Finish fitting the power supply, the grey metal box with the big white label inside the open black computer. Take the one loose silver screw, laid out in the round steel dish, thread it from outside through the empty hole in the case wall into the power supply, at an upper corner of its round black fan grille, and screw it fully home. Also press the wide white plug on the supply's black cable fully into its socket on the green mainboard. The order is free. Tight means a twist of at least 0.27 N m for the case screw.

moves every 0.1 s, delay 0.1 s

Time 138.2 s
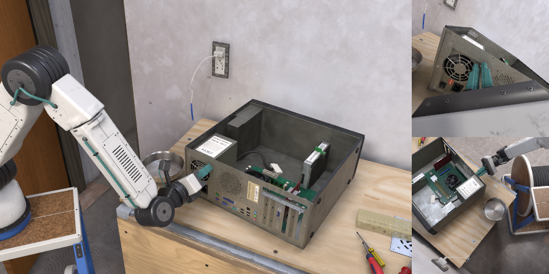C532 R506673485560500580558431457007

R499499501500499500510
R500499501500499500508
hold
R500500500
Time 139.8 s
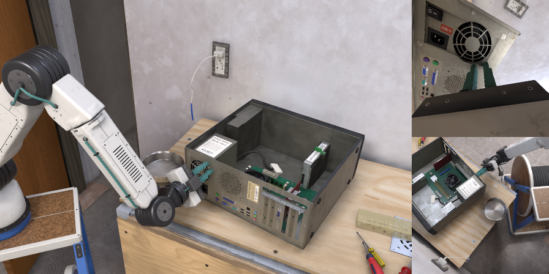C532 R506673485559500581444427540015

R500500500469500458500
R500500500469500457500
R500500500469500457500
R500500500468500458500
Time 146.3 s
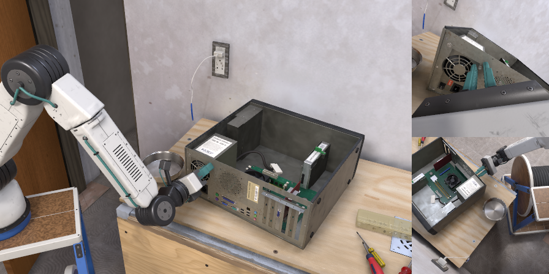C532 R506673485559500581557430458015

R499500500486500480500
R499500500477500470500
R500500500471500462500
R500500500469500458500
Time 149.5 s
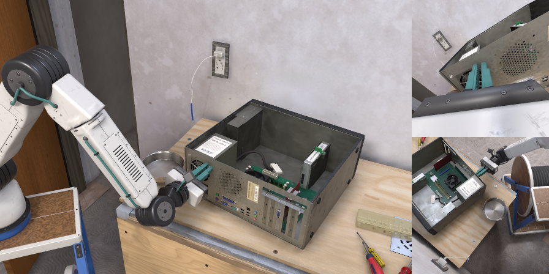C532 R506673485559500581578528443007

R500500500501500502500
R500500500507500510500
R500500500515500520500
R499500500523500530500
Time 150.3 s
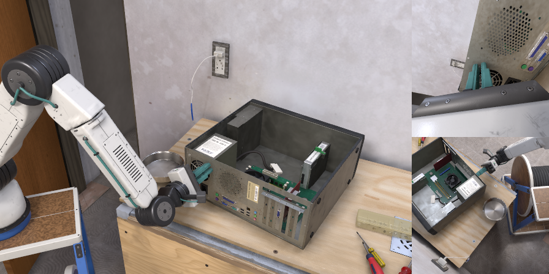C532 R506673485560500580534591475007

R499500500532499543500
R499499500532499543500
R499499500532500542500
R499499500532500542500
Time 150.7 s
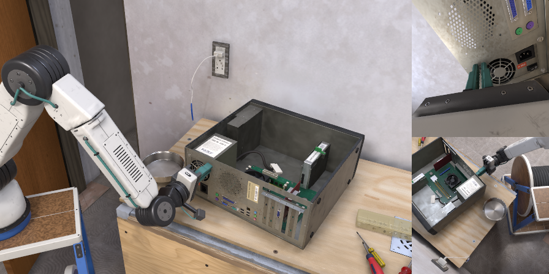C532 R506673485559500580471593521007

R499499500532499542500
R499499500532499542500
R499499500532500542500
R499498500532500543500
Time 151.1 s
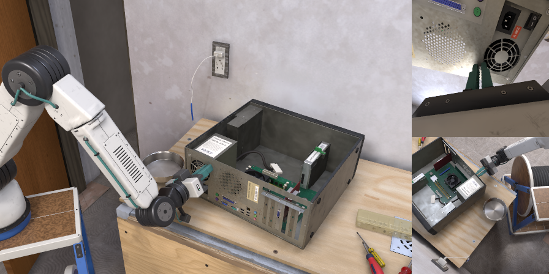C532 R506673485559500580423529557007

R499498500532500543500
R500498500532500542500
R500498500532500541500
R500498500532500542500
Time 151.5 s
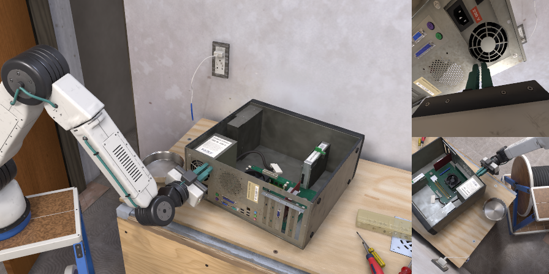C532 R506673485560500580426460555007

R500499500532499542500
R500499500532500542500
R500499500532500542500
R500499500532500542500
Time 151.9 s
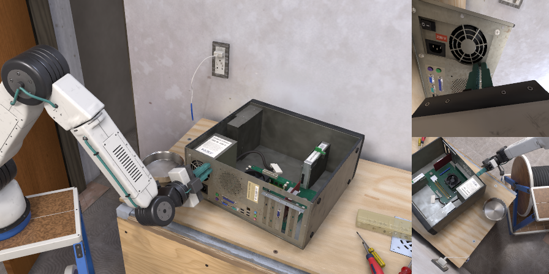C532 R506673485560500580472406521007

R500499500532500543500
R500499500532500542500
R500499500530499541500
R500500500524499533500
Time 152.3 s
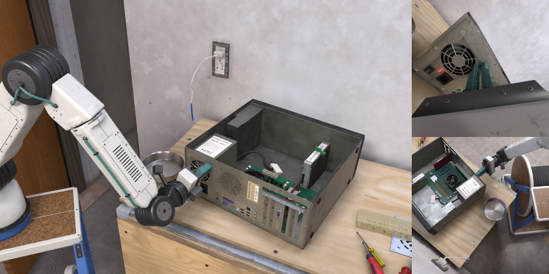C532 R506673485560500580534410475007

R500500500517500522500
R500500500509500512500
hold
hold
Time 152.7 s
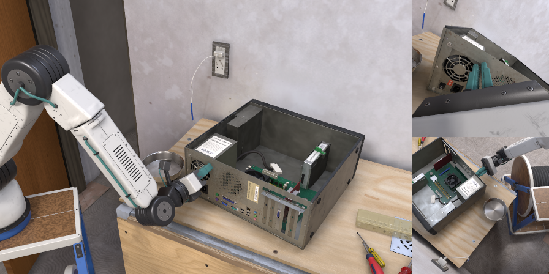C532 R506673485559500580558431457007

R500500500500500500510
R500500500500500500508
hold
hold
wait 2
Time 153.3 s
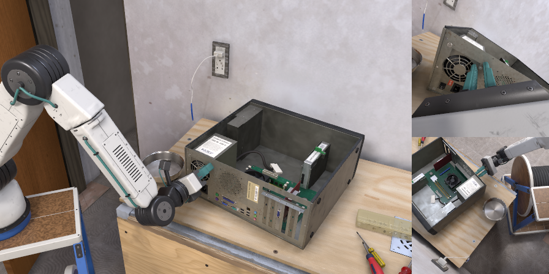C532 R506673485560500580558431457015

R500500500499500498500
R500500500493500490500
R500500500485500480500
R500499499477500470500
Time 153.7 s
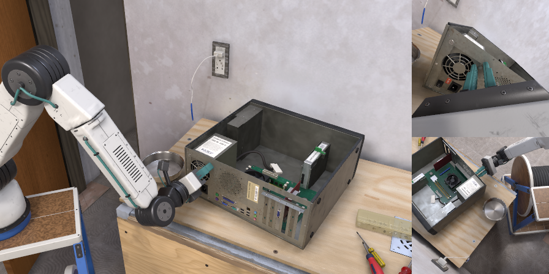C532 R506673485559500580550422463015

R500499499471500462500
R499500500469500458500
R499500500469500458500
R500500500468500458500
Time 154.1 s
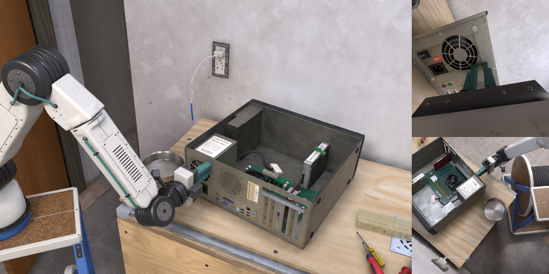C532 R506673485559500580496400503015

R500500500468500457500
R500500500469500458500
R500500500469500458500
R500500500468500458500
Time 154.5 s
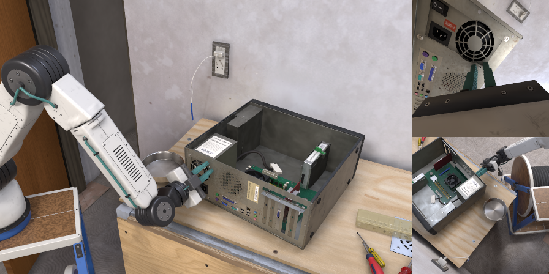C532 R506673485559500580439434545015

R500500500468500457500
R500500500468500457500
R500500500469500458500
R500499500469500458500
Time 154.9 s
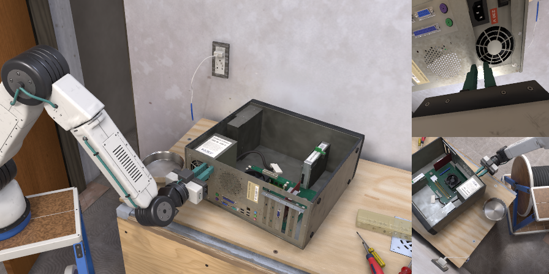C532 R506673485559500580420510559015

R500500500468500458500
R500500500468500458500
R500500500468500457500
R500500500469500458500
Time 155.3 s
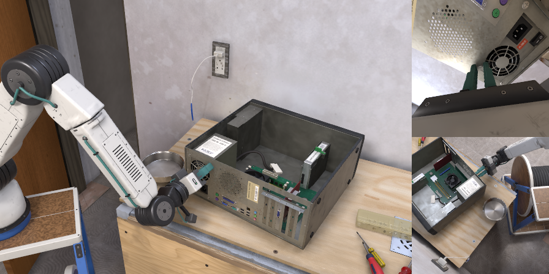C532 R506673485559500580450578537015

R500500500469500458500
R500500500468500458500
R500500500468500458500
R500499500468499458500
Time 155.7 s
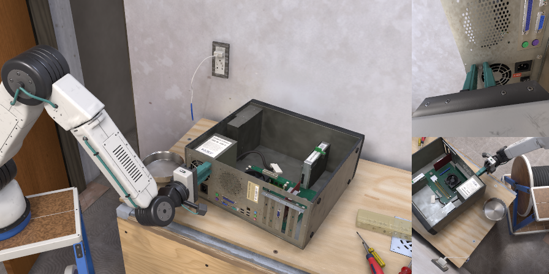C532 R506673485560500580511599492015

R500500500469500458500
R500500500469500457500
R500500500469500459500
R500499500476500468500
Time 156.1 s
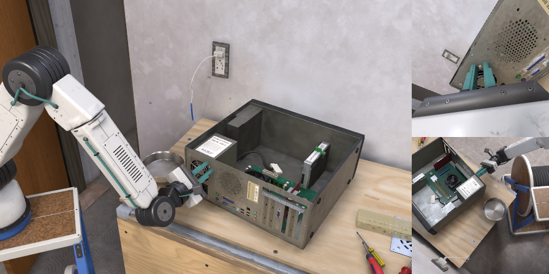C532 R506673485559500581565559453015

R499500500483500478485
R500500500491500488500
hold
hold
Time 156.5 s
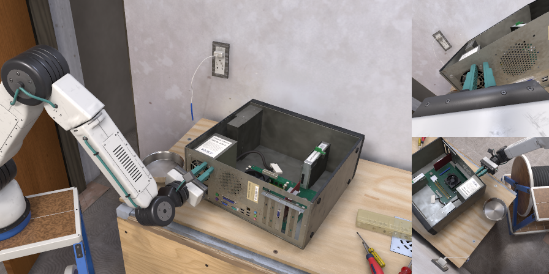C532 R506673485559500581578527443015

hold
hold
R500500500501500502500
R500500500507500510500
